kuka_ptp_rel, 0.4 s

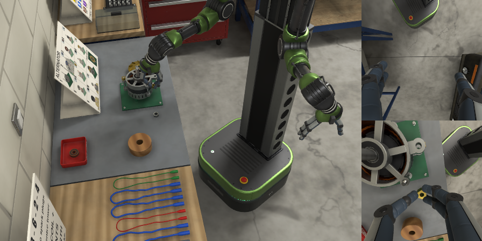R joints -3 -8 100 -26 -65 -134, 455 -239 144, -4 3 -100, -79 61 6, 6, tips 0 -15 145, 12 9 146, -12 8 146. L joints 51 -14 124 -42 -106 -101, 198 481 256, 0 0 -100, -81 59 0, 126, tips 0 75 145, 12 -74 147, -12 -74 147. Torso joints 831. Base. Camera 1175 893 1439, -40 -52 -76, -77 63 -3

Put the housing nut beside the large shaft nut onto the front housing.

R: PTP_REL {A1 6.62, A2 0.74, A3 1.53, A4 12.42, A5 3.67, A6 -22.90}
R: GRIP(0.0)
R: SET_index({index_x 0.0, index_y -1.0, index_z 0.0})
